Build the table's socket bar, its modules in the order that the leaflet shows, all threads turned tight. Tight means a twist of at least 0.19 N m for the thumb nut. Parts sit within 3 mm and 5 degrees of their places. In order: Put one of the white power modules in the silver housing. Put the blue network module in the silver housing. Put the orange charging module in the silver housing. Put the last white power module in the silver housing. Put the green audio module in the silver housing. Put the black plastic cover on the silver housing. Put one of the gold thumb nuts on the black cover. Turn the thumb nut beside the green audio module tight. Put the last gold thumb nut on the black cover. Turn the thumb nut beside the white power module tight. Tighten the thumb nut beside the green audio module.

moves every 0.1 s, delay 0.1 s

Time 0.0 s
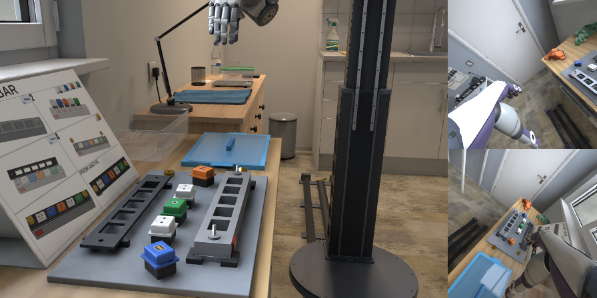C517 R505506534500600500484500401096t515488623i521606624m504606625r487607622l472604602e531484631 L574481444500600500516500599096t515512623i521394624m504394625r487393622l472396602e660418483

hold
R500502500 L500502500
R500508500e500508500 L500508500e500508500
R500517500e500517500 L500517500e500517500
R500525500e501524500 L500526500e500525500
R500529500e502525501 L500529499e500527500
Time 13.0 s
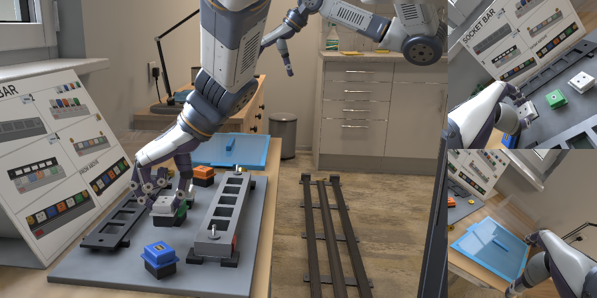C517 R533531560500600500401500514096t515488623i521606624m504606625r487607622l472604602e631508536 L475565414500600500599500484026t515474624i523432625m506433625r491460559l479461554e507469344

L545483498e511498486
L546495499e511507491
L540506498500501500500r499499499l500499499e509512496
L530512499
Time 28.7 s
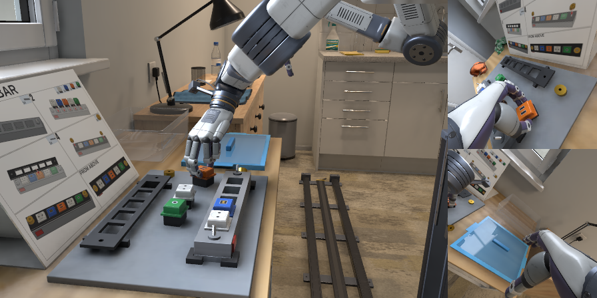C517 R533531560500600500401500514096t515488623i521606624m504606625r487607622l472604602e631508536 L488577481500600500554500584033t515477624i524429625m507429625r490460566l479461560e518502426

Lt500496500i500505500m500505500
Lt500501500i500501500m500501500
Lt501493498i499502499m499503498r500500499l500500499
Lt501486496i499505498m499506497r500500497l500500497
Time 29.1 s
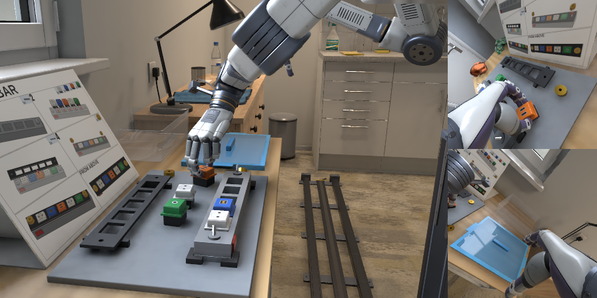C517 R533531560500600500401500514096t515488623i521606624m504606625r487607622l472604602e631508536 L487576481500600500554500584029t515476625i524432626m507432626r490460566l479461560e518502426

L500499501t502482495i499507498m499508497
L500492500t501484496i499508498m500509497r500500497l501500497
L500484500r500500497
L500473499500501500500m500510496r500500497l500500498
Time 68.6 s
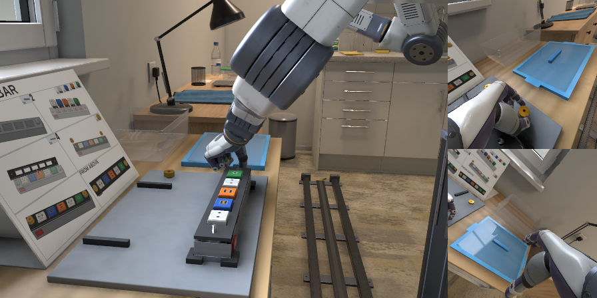C517 R533531560500600500401500514096t515488623i521606624m504606625r487607622l472604602e631508536 L506581491526591531578500437013t515472624i516434625m506455563r490458556l478458551e516507383

L501488501489493507500
L502487502486490509500m500501504r500500503l500502503
L502488502485489509500m500502507r500501503l500501503e502504521
L501489502485489509500t500501500i500499500m500502507r500501507l501502506
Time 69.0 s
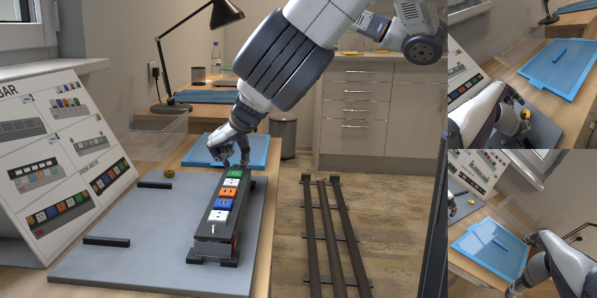C517 R533531560500600500401500514096t515488623i521606624m504606625r487607622l472604602e631508536 L506576491515597521584499445019t515477624i516429625m506456565r490459558l478459552e517509387

L500489502485490509500m500500506l501500504
L501488501487491508500i499499500m500500504l500500503
L501488500489493507500r500500502l500500502
L501492500493495504500m500500502r500500502
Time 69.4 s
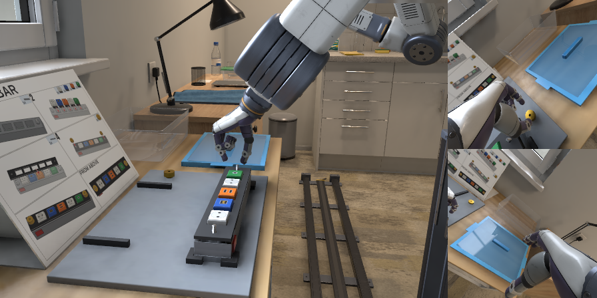C517 R533531560500600500401500514096t515488623i521606624m504606625r487607622l472604602e631508536 L505573491504600506589499455020t515477624i515428625m506457572r490459563l478460557e518510394

Lr500500502
L499500500l501500501
hold
Ll500501501
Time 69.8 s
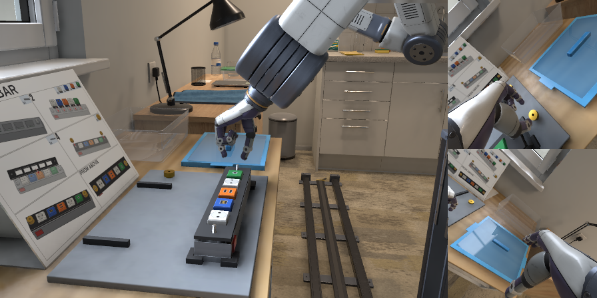C517 R533531560500600500401500514096t515488623i521606624m504606625r487607622l472604602e631508536 L505571491500600500591500459020t515477624i515428625m506457574r490460566l478460559e518510398

Ll500501501
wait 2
L501508500
L502516500
L502523500
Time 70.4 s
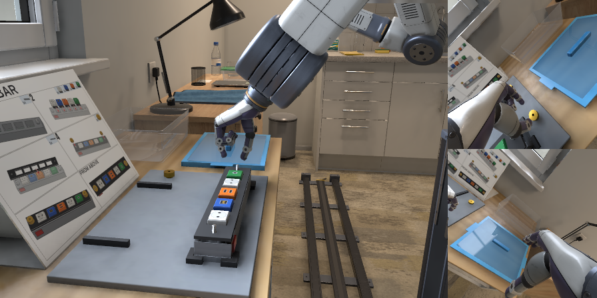C517 R533531560500600500401500514096t515488623i521606624m504606625r487607622l472604602e631508536 L505571491500600500591500459020t515478624i515428625m506457574r490460566l479461560e518510398

L501524500e505504504
L501522500
L501517500
L500510500
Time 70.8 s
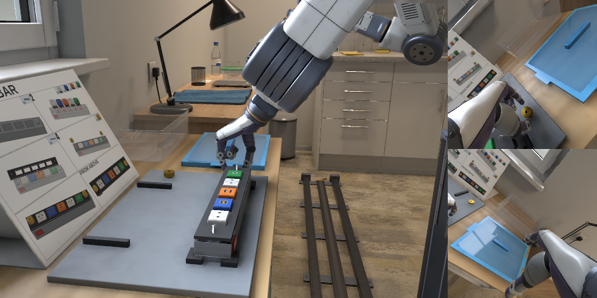C517 R533531560500600500401500514096t515488623i521606624m504606625r487607622l472604602e631508536 L506581491500600500591500459020t515478624i515428625m506457574r490460566l479461560e521512400

hold
hold
hold
Lt500490501i500511500
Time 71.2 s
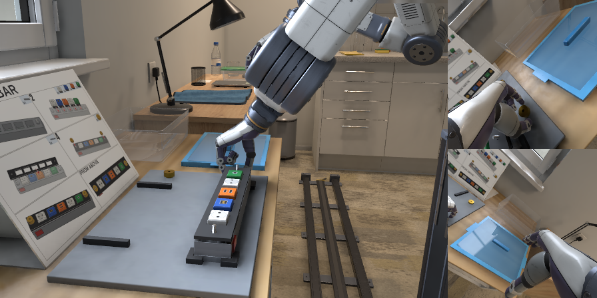C517 R533531560500600500401500514096t515488623i521606624m504606625r487607622l472604602e631508536 L506582491500600500591500459020t515478624i515428625m506457574r490460566l479461560e522512400

Lt500497500i500504499l500500499
Lt500498500i500504500l501500500
Lt500499500i500502500
Lt501494499i501507499m500500499r500500499l500500499
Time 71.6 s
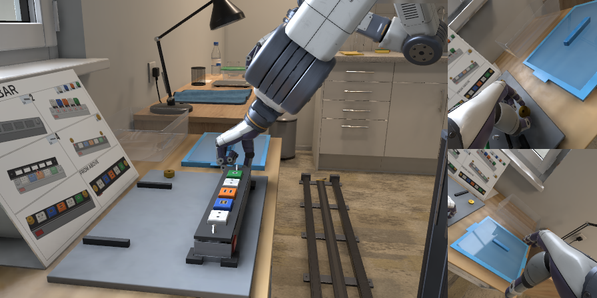C517 R533531560500600500401500514096t515488623i521606624m504606625r487607622l472604602e631508536 L506582491500600500591500459013t515473624i515433625m506457574r490460566l479461559e522512400

Lt501489498i502512497m500500497r500500497l500500498
Lt501487496i502513496l501500497
Lm500500497r500500497
L500496500t501487497m500500497r500500497l501499497
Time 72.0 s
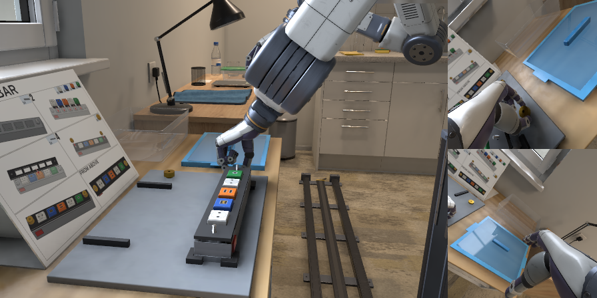C517 R533531560500600500401500514096t515488623i521606624m504606625r487607622l472604602e631508536 L506582491500600500591500459009t515471624i515436625m506456571r490460563l479461557e522512400

L500490500m500500497
L500480500m500500497r500500497l500500498
L500472500m500500497l500500498
L500465498500502500500m500500497r500499497l500500498e487491493
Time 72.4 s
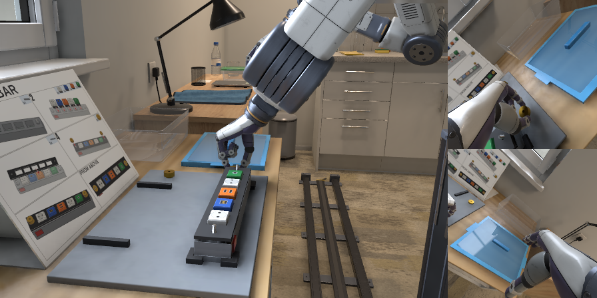C517 R533531560500600500401500514096t515488623i521606624m504606625r487607622l472604602e631508536 L506576491500600500591500459010t515471624i515436625m507456567r490460560l479460554e520512398

L501459494500503500500e484488489
L501463485500505500500m500500497r500499498l500499498e484487481
L502474475500505500500e489490472
L502487469499505500500e493492468
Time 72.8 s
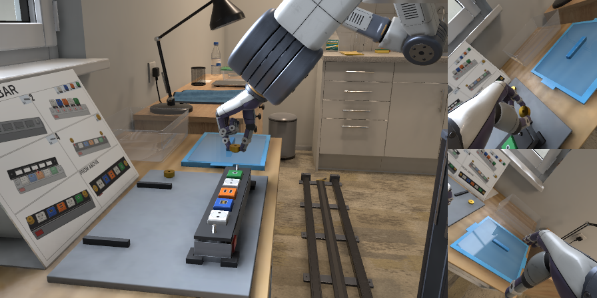C517 R533531560500600500401500514096t515488623i521606624m504606625r487607622l472604602e631508536 L506564487500600501589500455010t515471624i515436625m507456564r490459557l479460552e516508395

L502495470499504500500m500499499r499499499l500499499e497494469
L501500475e499495474
L501502482500501500500
L501502489
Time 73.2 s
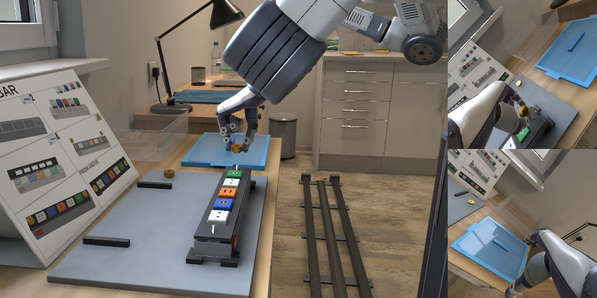C517 R533531560500600500401500514096t515488623i521606624m504606625r487607622l472604602e631508536 L507562476500600500587500451010t515471624i515436625m507455563r490458556l478459551e514505381

L501502495
hold
hold
L500500500
hold
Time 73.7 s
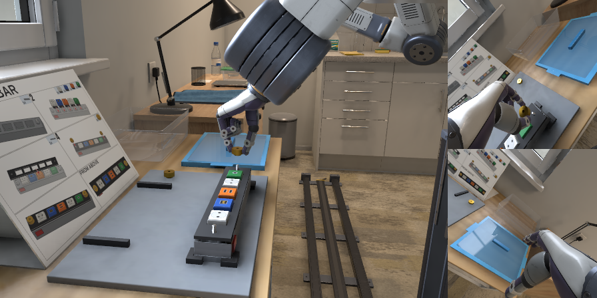C517 R533531560500600500401500514096t515488623i521606624m504606625r487607622l472604602e631508536 L507562475500600500587500451010t515471624i515436625m507455563r490458556l478458551e514505380

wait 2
L500501500
L500503501
L500505501
L500506502499500499500
L500507502
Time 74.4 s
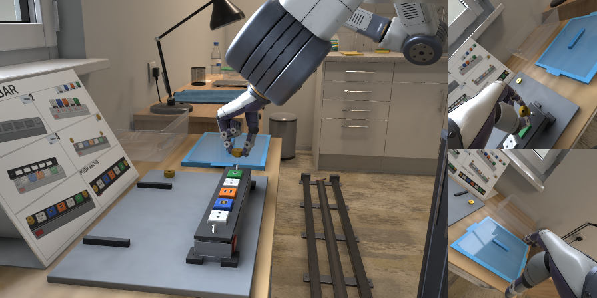C517 R533531560500600500401500514096t515488623i521606624m504606625r487607622l472604602e631508536 L507564475500600500587500451010t515471624i515436625m507455563r490458556l478458551e515506380

L500507502
L501506502499500500500
L500506501
L500506501
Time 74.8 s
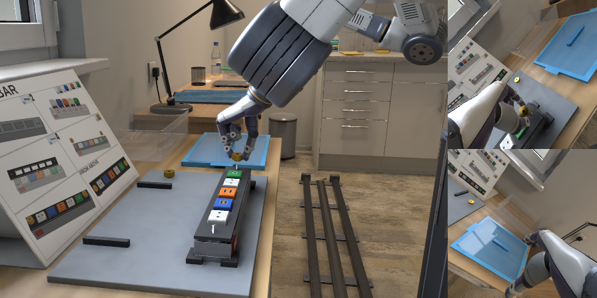C517 R533531560500600500401500514096t515488623i521606624m504606625r487607622l472604602e631508536 L507566476501600498587499451010t515471624i515436625m507455563r490458556l478458551e515507382

L500507500
L500506500
L500506500
L500506500
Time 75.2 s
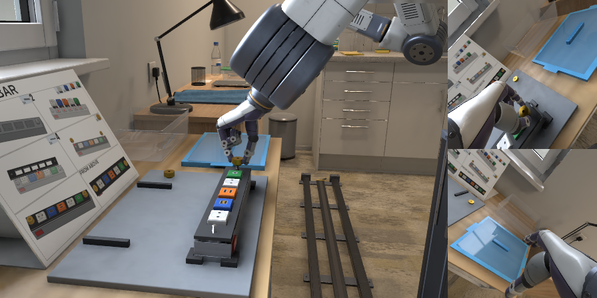C517 R533531560500600500401500514096t515488623i521606624m504606625r487607622l472604602e631508536 L507569476501600498587499451010t515471624i515436625m507455563r490458556l478458551e516507382

L500506500
hold
hold
hold
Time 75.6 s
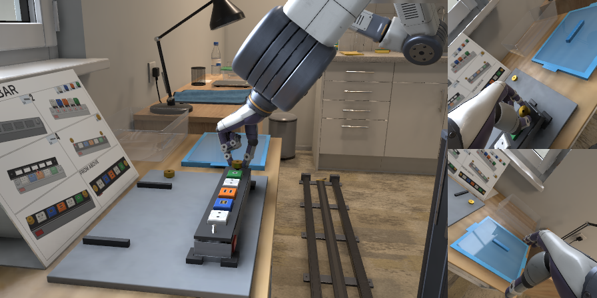C517 R533531560500600500401500514096t515488623i521606624m504606625r487607622l472604602e631508536 L507570476500600498587499451010t515471624i515436625m507455563r490458556l478458551e517508382

Lt501490497i502510497m500500501r500500501l500500501
Lt500502500i500498500m500500502r500501502
Lt500505500i500495500m500500503l500501502
Li499496500r500500502
Lt501503500m500500502r500500502l501501502
Lm500500502r500500502
Lt502500500r500500502
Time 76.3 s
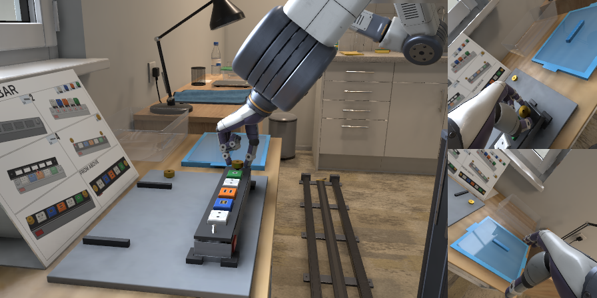C517 R533531560500600500401500514096t515488623i521606624m504606625r487607622l472604602e631508536 L507570476500600498587499451017t516476624i515431625m507456567r490459560l478460554e517508382

Lt501495499i500504499m500500502l500500501
Lt500488498i501511498
Lt500483497i502517497r500500501
Lt497485497i503516497l501500501
Li503515496m500500501
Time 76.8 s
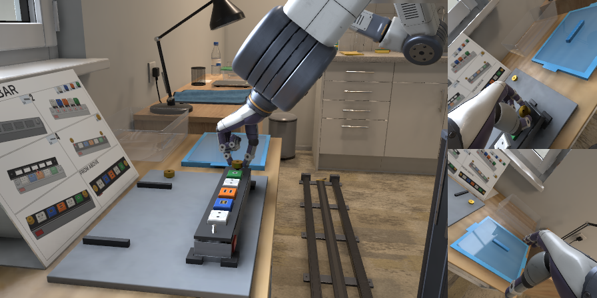C517 R533531560500600500401500514096t515488623i521606624m504606625r487607622l472604602e631508536 L507570476500600498587499451010t516471624i515436625m507456568r490459561l478460555e517508382

Lt496485496i503515495
Lt497484496i503515495
Lt497483496i504516495
Lt498482496i504516495r500500501
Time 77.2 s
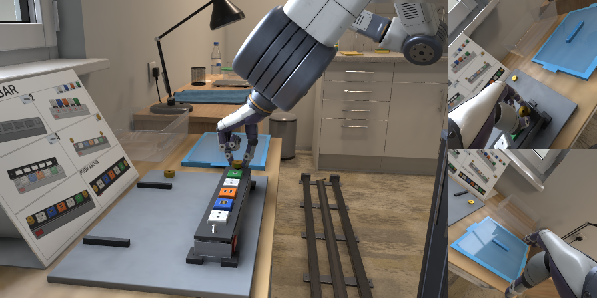C517 R533531560500600500401500514096t515488623i521606624m504606625r487607622l472604602e631508536 L507570476500600498587499451010t512471624i517437625m507456569r490459562l479460556e517508382

Lt499481496i503516495
Lt501481497i501516495
Lt503481497i500516495
Lt496496500i503502500
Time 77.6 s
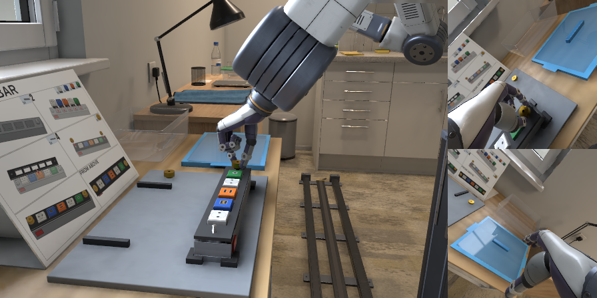C517 R533531560500600500401500514096t515488623i521606624m504606625r487607622l472604602e631508536 L507570476500600498587499451005t505468625i525440625m507456569r490459562l479460556e517508382

Lt496499500i504499500
Lt496501500i504497500
Lt500503500i501496500
Lt506506500i494493500
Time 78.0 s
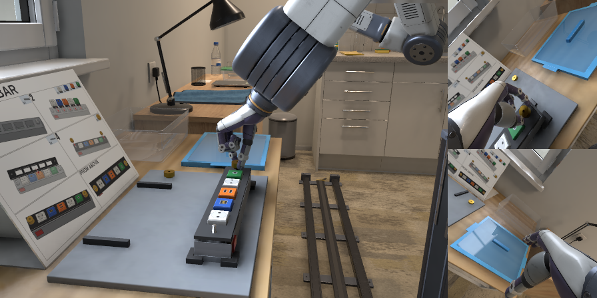C517 R533531560500600500401500514096t515488623i521606624m504606625r487607622l472604602e631508536 L507570476500600498587499451004t499467625i530440625m507456569r490459562l479460556e517508382

Lt513508500i487492500
Lt516506499i486494500
Lt512501499i491500500
Lt505493498i497508499
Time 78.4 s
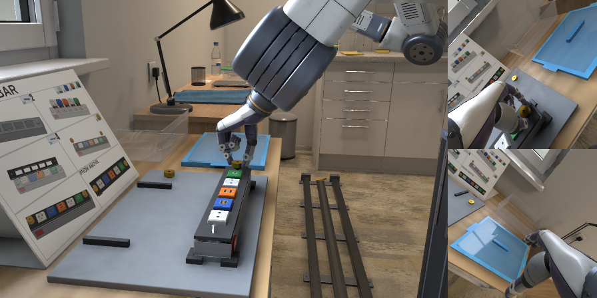C517 R533531560500600500401500514096t515488623i521606624m504606625r487607622l472604602e631508536 L507570476500600498587499451015t511474625i519432625m507456569r490459562l479460556e517508382

Lt501486497i501515497
Lt501483496i502516496
Lt497485497i502515496m500500501
Li503515495
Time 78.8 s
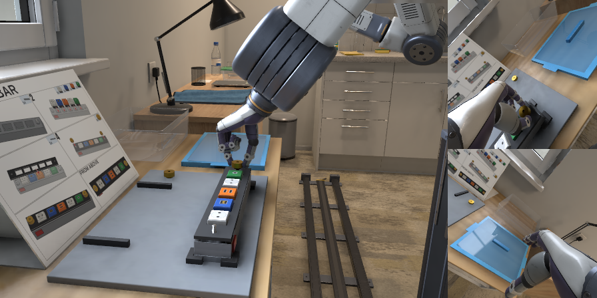C517 R533531560500600500401500514096t515488623i521606624m504606625r487607622l472604602e631508536 L507570476500600498587499451010t516471624i515436625m507456569r490459562l479460556e517508382

Lt497484496
Lt497483496i504516495
Lt497482496i504516495
Lt498481496i504517495
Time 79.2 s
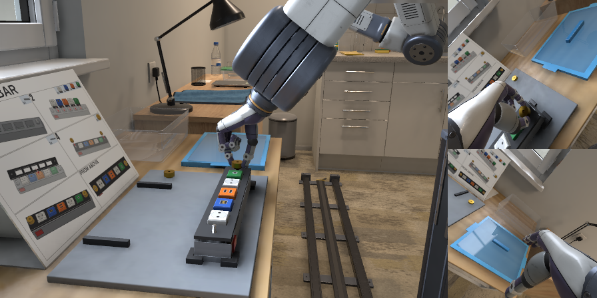C517 R533531560500600500401500514096t515488623i521606624m504606625r487607622l472604602e631508536 L507570476501600498587499451010t511471625i519437625m507456570r490459562l479460556e517508382

Lt500480496i503517495
Lt501480497
L499501500i498516495
Lt496498500i503500500
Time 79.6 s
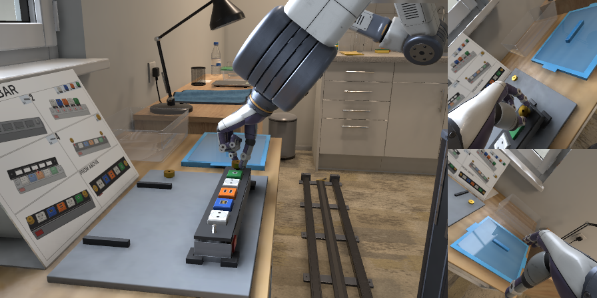C517 R533531560500600500401500514096t515488623i521606624m504606625r487607622l472604602e631508536 L508570476501600498587499451002t502466625i527442625m507456570r490459562l479460556e517508382

Lt496501499i505497500
Lt497502499i503495500
Lt503505499i498493500
Lt511507500i490492500
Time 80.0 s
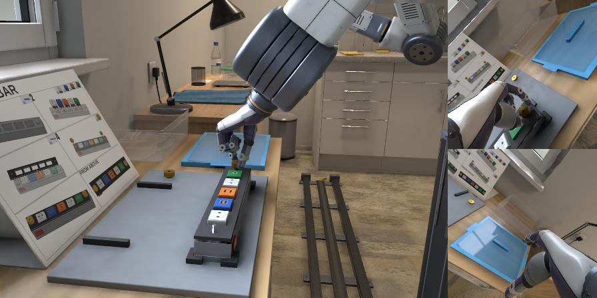C517 R533531560500600500401500514096t515488623i521606624m504606625r487607622l472604602e631508536 L507571476500600498587499451007t499468624i530438625m507456570r490459562l479460556e517508382

Lt516507500i485494500
Lt513503500i488498500
Lt507496499i494504499
Lt503488498i500512498
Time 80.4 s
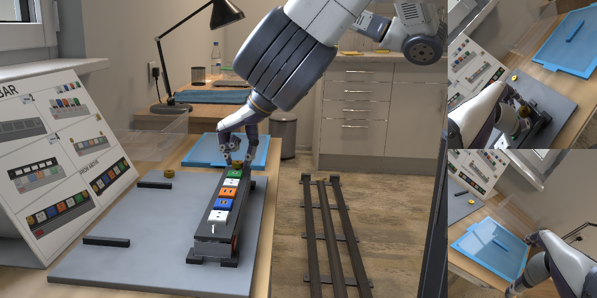C517 R533531560500600500401500514096t515488623i521606624m504606625r487607622l472604602e631508536 L507570476500600498587499451015t515474624i516432625m507456570r490459562l479460556e517508382

Lt501484497i502517497
Lt498485497i503516496
Lt497485496
Lt497485496i503516495
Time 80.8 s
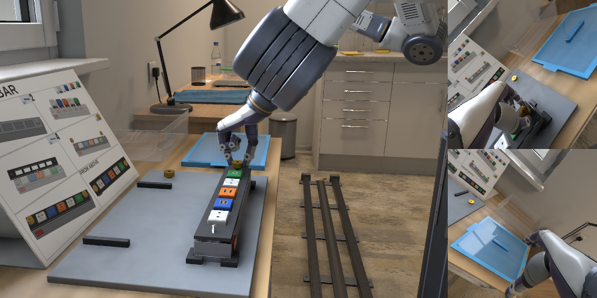C517 R533531560500600500401500514096t515488623i521606624m504606625r487607622l472604602e631508536 L507570476500600498587499451010t515471624i516436626m507456570r490459562l479460556e517508382

Lt497484496i503516495
Lt497483496i504516495
Lt497482496i504517495
Lt499481496
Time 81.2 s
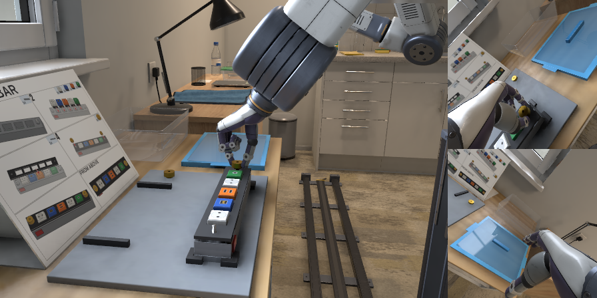C517 R533531560500600500401500514096t515488623i521606624m504606625r487607622l472604602e631508536 L507570476500600498587499451009t510470625i521437626m507456570r490459562l479460556e517508382

Lt500481497i500517495
Lt503481497i499517495
Lt496496500i504503500
Lt496500500i505499500
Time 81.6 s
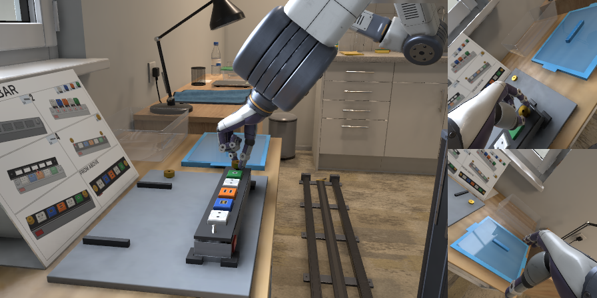C517 R533531560500600500401500514096t515488623i521606624m504606625r487607622l472604602e631508536 L507570476500600498587499451002t502466625i528442626m507456570r490459562l479460556e517508382

Lt496501500i504497500
Lt500504499i499495499
Lt508507500i493492500
Lt514508500i486492500
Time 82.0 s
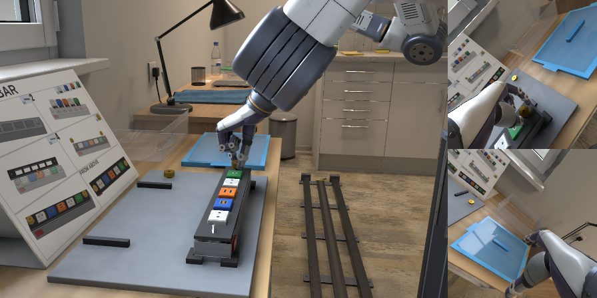C517 R533531560500600500401500514096t515488623i521606624m504606625r487607622l472604602e631508536 L507570476500600498587499451006t499468625i530438625m507456570r490459562l479460556e517508382

Lt515506500i486495500
Lt510500499i492502499
Lt505491498i498510498
Lt502484497i502516497
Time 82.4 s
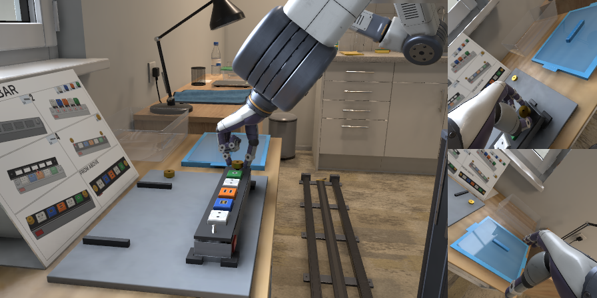C517 R533531560500600500401500514096t515488623i521606624m504606625r487607622l472604602e631508536 L507571476500600498587499451014t516473624i515433625m507456570r490459562l479460556e517508382

Lt497485496i502516496
hold
Lt497485496i503515495
Lt497485496i504516495
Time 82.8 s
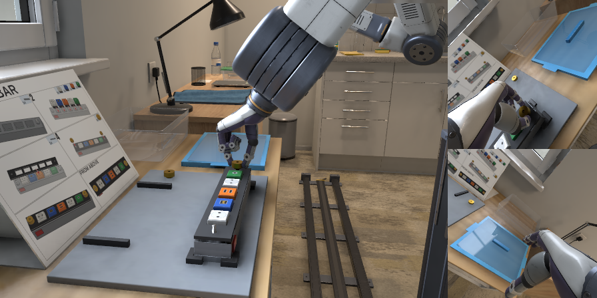C517 R533531560500600500401500514096t515488623i521606624m504606625r487607622l472604602e631508536 L507570476500600498587499451010t514471624i515436625m507456570r490459562l479460556e517508382

Lt498484496i505516495
Lt498482496i504516495
Lt499481496i503516495
Lt500481497i501517495
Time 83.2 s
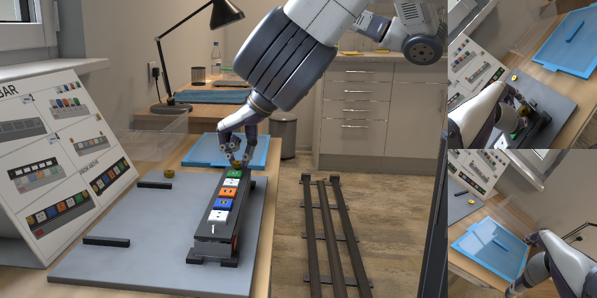C517 R533531560500600500401500514096t515488623i521606624m504606625r487607622l472604602e631508536 L507570476500600498587499451007t507469624i523438625m507456570r490459562l479460556e517508382

Lt502481497
Lt497496500i504503500
Lt496499500i504500500
Lt495500500i505498500
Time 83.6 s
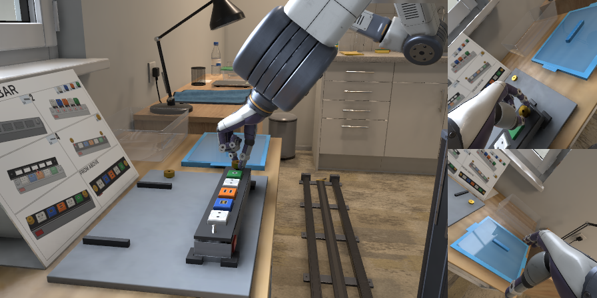C517 R533531560500600500401500514096t515488623i521606624m504606625r487607622l472604602e631508536 L507570476500600498587499451003t501467625i528441625m507456570r490459562l479460556e517508382

Lt499502500i502496500
Lt505506500i496493500
Lt512508500i488492500
Lt516507500i485494500
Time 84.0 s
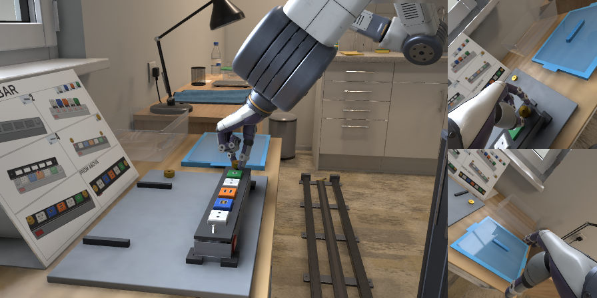C517 R533531560500600500401500514096t515488623i521606624m504606625r487607622l472604602e631508536 L507570476500600498587499451009t502470625i528436625m507456570r490459562l479460556e517508382

Lt513502499i490499500
Lt507494498i496506499
Lt502487497i501514497
Lt501484496i502517496
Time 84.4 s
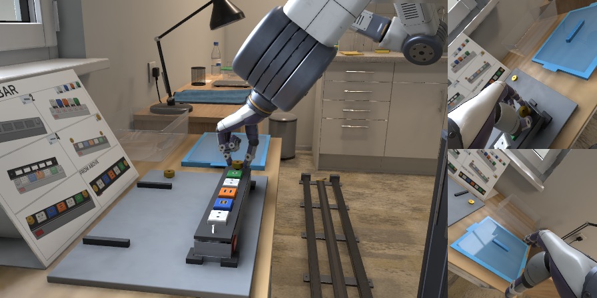C517 R533531560500600500401500514096t515488623i521606624m504606625r487607622l472604602e631508536 L507571476500600498587499451012t517472624i515435625m507456570r490459562l479460556e517508382

Lt497485497
hold
Lt496485496i503515495
Lt497484496i505516495
Lt497483496
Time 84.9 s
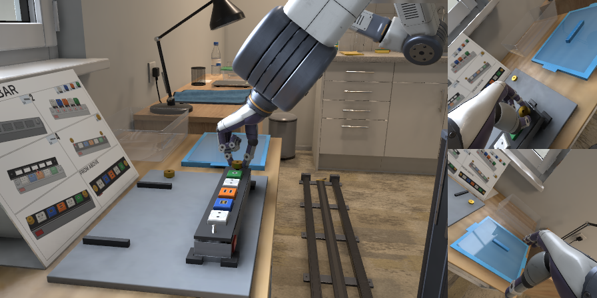C517 R533531560500600500401500514096t515488623i521606624m504606625r487607622l472604602e631508536 L507570476500600498587499451010t514471625i516436625m507456570r490459562l479460556e517508382

Lt498482496i504517495
Lt500481497
Lt501480497i500517495
hold
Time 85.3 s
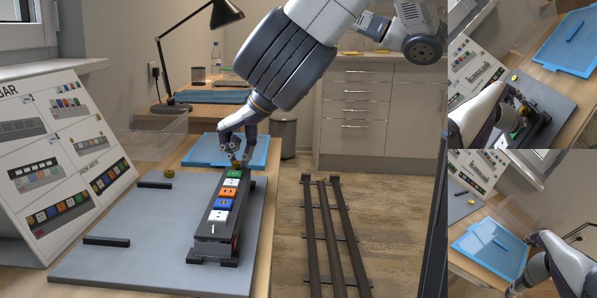C517 R533531560500600500401500514096t515488623i521606624m504606625r487607622l472604602e631508536 L507570476501600498587499451006t505469625i525440625m507456570r490459562l479460556e517508382

Lt496497499i504501499
Lt495500500i505498500
Lt496501500i504497500
Lt502504499i499494500
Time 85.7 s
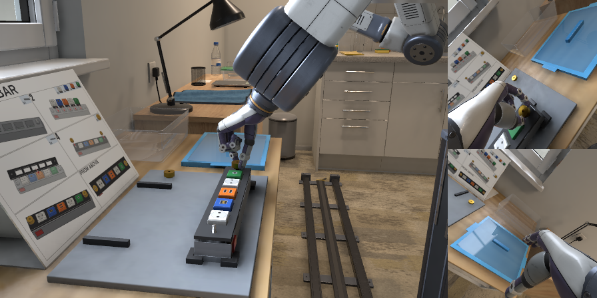C517 R533531560500600500401500514096t515488623i521606624m504606625r487607622l472604602e631508536 L507570476500600498587499451004t499468625i530441625m507456570r490459562l479460556e517508382

Lt510507499i492492500
Lt516507499i486493500
Lt515505500i487496500
Lt509498499i493503499
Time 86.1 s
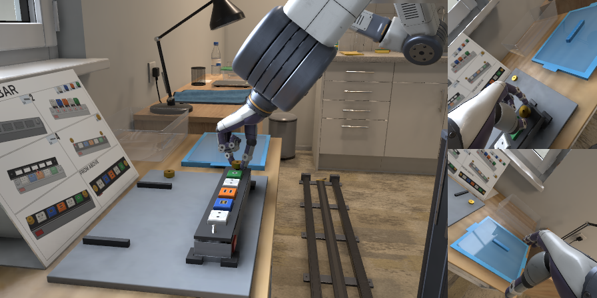C517 R533531560500600500401500514096t515488623i521606624m504606625r487607622l472604602e631508536 L507570476500600498587499451014t508473624i522433625m507456570r490459562l479460556e517508382

Lt503489498i499511498
Lt501483497i502516497
Lt497484497i502516497
Li502515496
